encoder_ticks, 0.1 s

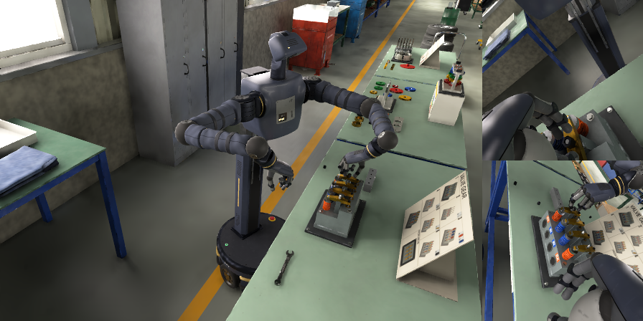R joints 96 81 -88 99 124 -78 -58, 450 -365 1088, 0 0 -100, 24 97 0, 24, tips 15 27 124, 23 66 126, 7 66 126, -10 40 66, -21 39 59. L joints 89 10 -89 60 125 -99 -102, 512 8 1027, 0 0 -100, 90 43 0, 23, tips 17 -28 124, 24 -66 125, 6 -66 125, -10 -41 63, -21 -40 57. Torso joints 729. Base. Camera 1140 -1125 1823, -65 55 -53, 63 77 3
3143,2966,1052,3173,3454,1156,1383,24,15,27,124,23,66,126,7,66,126,-10,40,66,-21,39,59,3057,2162,1038,2729,3465,920,890,23,17,-28,124,24,-66,125,6,-66,125,-10,-41,63,-21,-40,57,729,0,0,2048

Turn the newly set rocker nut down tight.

3143,2966,1052,3173,3454,1156,1383,23,15,28,124,23,66,126,7,66,125,-10,40,66,-21,39,59,3057,2163,1037,2730,3464,921,891,23,16,-27,124,24,-66,125,6,-66,125,-10,-41,65,-21,-40,59,729,0,0,2048
